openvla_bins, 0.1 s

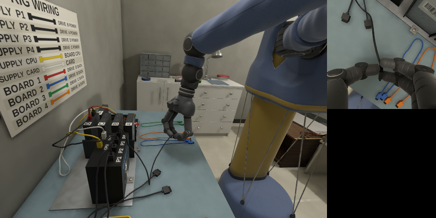R 43 115 603, -23 94 26, -63 -35 69, 0, tips 0 -14 159, 15 6 160, -15 11 160. Base. Camera 1231, 7 -91 -41

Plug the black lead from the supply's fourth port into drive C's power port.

128 123 126 123 137 139 0 128 128 128 128 128 128 128 128 128 128 128 128
